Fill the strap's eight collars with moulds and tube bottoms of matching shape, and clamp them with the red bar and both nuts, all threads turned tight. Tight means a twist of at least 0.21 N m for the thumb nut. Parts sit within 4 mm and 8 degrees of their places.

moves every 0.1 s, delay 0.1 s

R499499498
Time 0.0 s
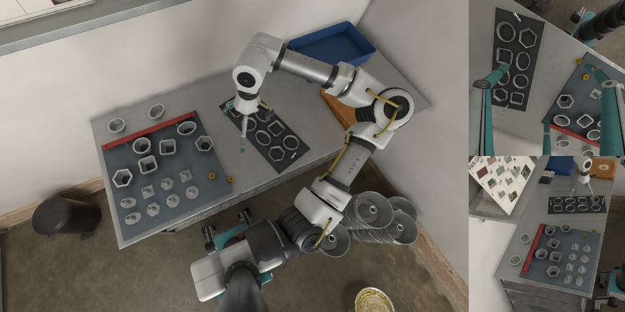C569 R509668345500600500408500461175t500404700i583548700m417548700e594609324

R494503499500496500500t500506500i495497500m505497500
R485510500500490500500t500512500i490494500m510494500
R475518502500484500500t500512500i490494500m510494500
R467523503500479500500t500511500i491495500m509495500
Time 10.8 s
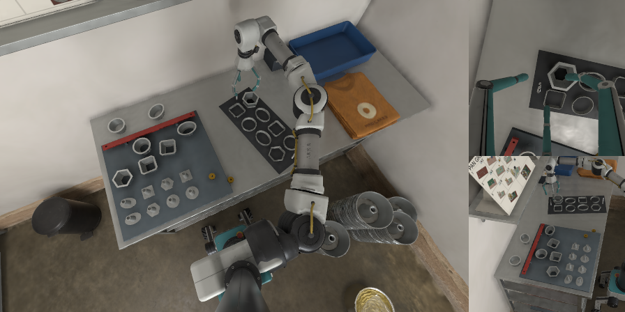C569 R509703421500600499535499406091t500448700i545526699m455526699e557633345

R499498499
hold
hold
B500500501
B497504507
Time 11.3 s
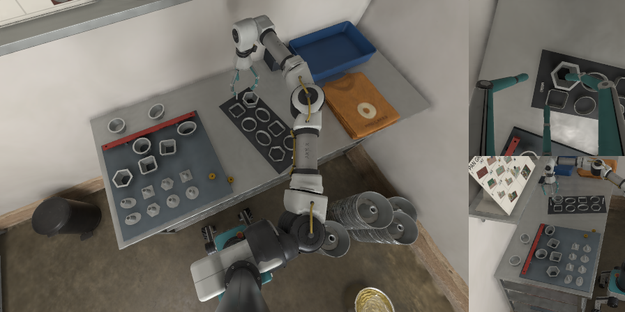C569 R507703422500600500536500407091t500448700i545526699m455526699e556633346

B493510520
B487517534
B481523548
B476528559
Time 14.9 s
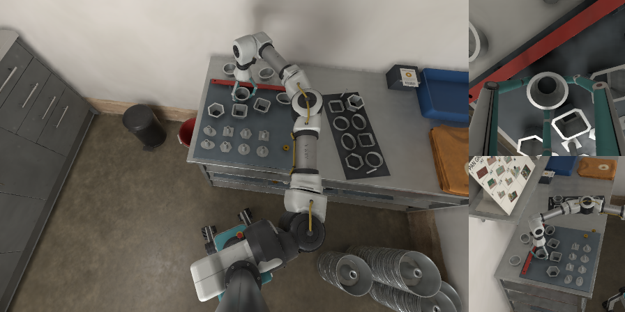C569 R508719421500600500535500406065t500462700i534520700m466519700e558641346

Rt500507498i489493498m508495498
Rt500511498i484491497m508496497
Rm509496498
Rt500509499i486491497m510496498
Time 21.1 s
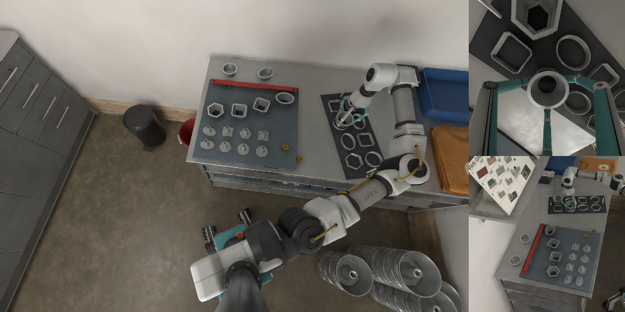C569 R633718382502600495527495404063t500463699i535520699m469519699e630651295

R499505498500500500500t500499500i501500500m499500500
Ri501500500m499501500
R499499498t500498500i501501500m498501500
Rt500497500i502501500m498501500
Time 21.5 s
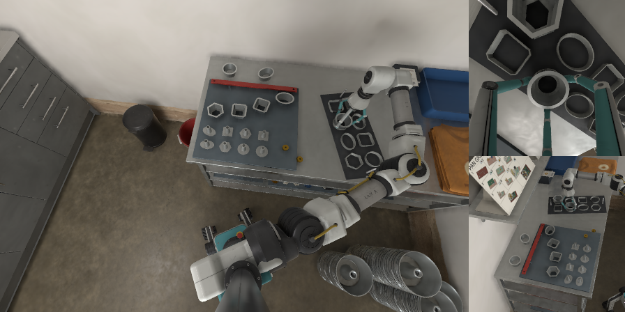C569 R633720382502600495527495404066t500462699i537521700m468520699e630652295

Rt500493500i505503500m494503500
Rt500486500i509505500m489506500
Rt500487501m489506501
Rt500493501i504502500
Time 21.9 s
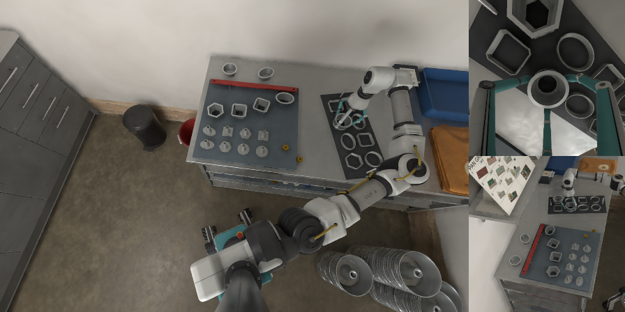C569 R633721382502600495527495404081t500453699i542524700m462523699e630652295

hold
Rm498500500
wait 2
R499487498
R498474499
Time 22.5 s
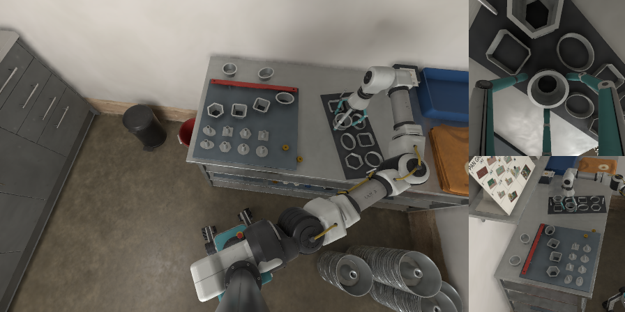C569 R633721382502600495527495404094t500446700i546527700m454527700e630652295

R495462500500497500500
R490456503500494500500t500502500i498499500m502499500
R478458508500491500500t500504500i495497500m505497500
R465464514501489500500t500502500i499499500m502499500
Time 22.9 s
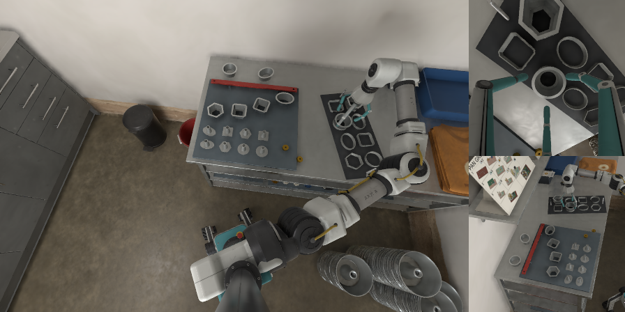C569 R632710383502600495530495405092t500447700i545526700m454526700e630650296

R451475521501487500500
R442485525501485501500
R436493528501484501500
R434497529501484501500
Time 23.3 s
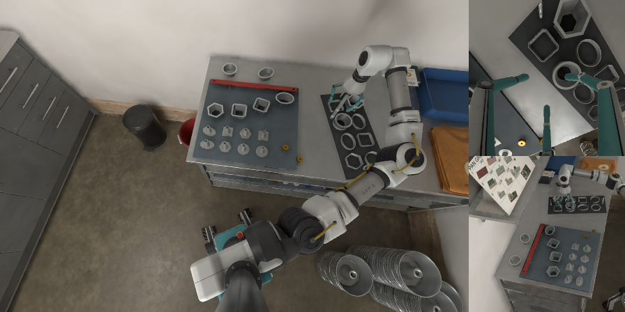C569 R617703390503600497543496410089t500449700i544525700m456525700e626646303

R433498530502484501500e473486534
R433499529501484501500e469486535
R433499529501484502500e467487535
R434499529501484501500e465490536
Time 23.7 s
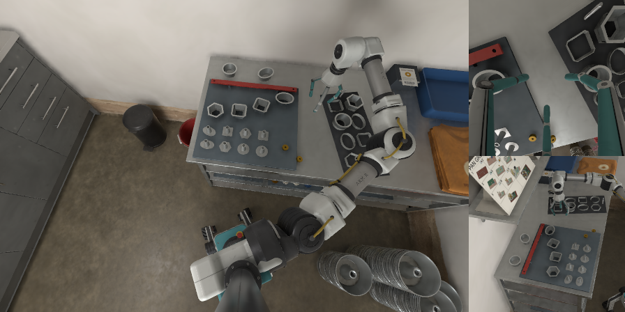C569 R597703400502600498558497419089t500449700i545525700m456525700e618642313

R434499530502484502500e463491535
R434499529502485501500
R438500527501485502500
R444502524501487501500
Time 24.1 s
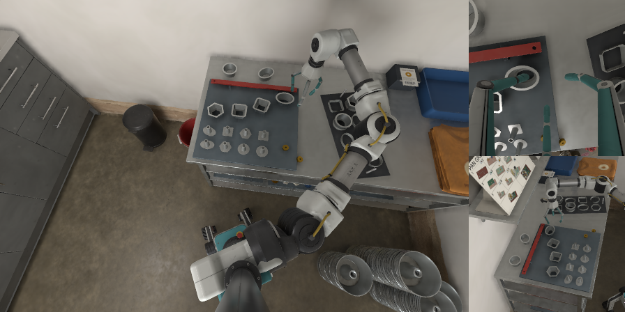C569 R577703409501600499571498430089t500449700i545525700m456525700e607638324

R458509517501490501500
R473515510501493501500
R486514504
hold
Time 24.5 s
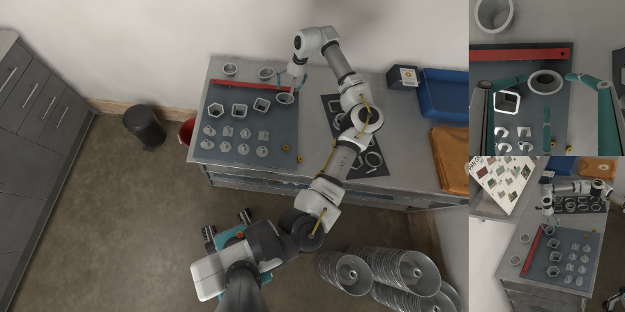C569 R564706415501600500578499438089t500449700i545525700m456525700e598638331

hold
hold
hold
hold
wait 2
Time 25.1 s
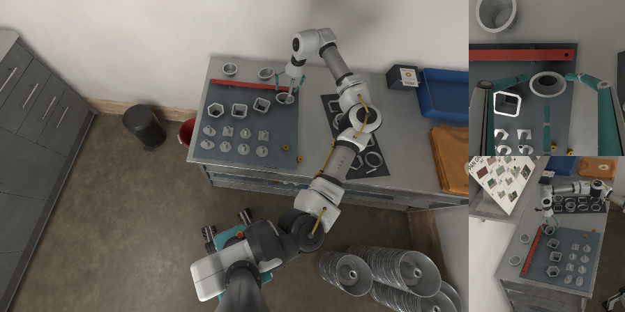C569 R563708415500600500579500438089t500449700i545525700m456525700e597639332

R500499498
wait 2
R501507498
R501515498500499500500
R501522499
R500524499
